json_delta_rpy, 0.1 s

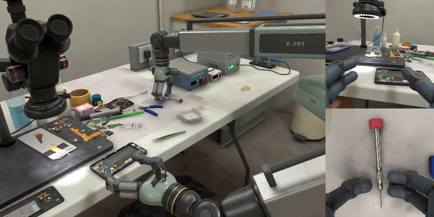R 500 -624 2, -3 2 -100, 66 75 0, 20, tips 0 -19 130, 12 18 131, -12 18 131. L 706 -131 75, 60 -80 0, -80 -60 0, 69, tips 0 44 144, 12 -43 145, -12 -43 145. Camera 711 415 509, -17 -87 -46, -98 21 -3

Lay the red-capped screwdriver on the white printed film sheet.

{"right": {"position": {"x": -0.2, "y": 0.3, "z": -0.6}}}
